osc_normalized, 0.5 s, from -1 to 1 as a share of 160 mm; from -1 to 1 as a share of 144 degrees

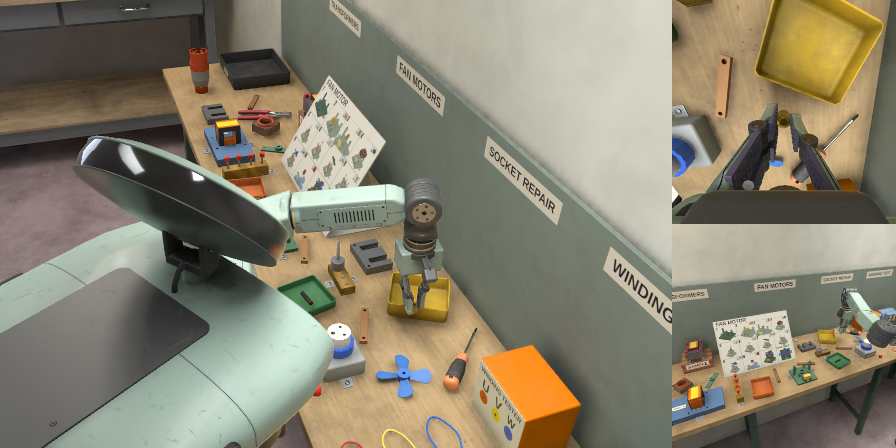R 703 4 85, 3 -1 -100, 78 -63 4, 14. Base. Camera -246 -538 1037, 64 51 -58, 64 -77 3

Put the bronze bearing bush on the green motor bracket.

[0.262, 0.554, 0.285, -0.035, -0.101, 0.075, 1.00, 0.000, 0.000, 0.000]
